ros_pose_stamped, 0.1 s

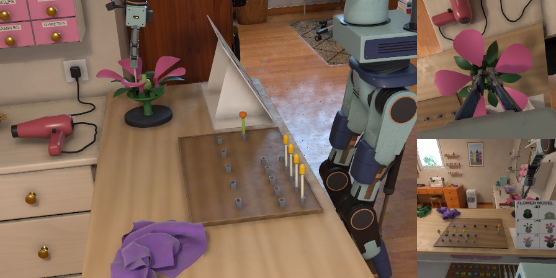R 749 -104 977, 16 1 -99, 1 -100 0, 12. Base. Camera 650 1708 1527, -6 -90 -42, -99 10 -7
pose: {position: {x: 0.7492, y: -0.1043, z: 0.9770}, orientation: {x: -0.997, y: -0.007, z: -0.082, w: 0.002}}
gripper: {position: 0.0124}
base: {forward: 0.0000, left: 0.0000, turn_left: 0.000}

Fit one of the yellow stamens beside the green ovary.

pose: {position: {x: 0.7492, y: -0.1043, z: 0.9750}, orientation: {x: -0.997, y: -0.007, z: -0.077, w: 0.001}}
gripper: {position: 0.0274}
base: {forward: -0.0001, left: -0.0001, turn_left: 0.000}
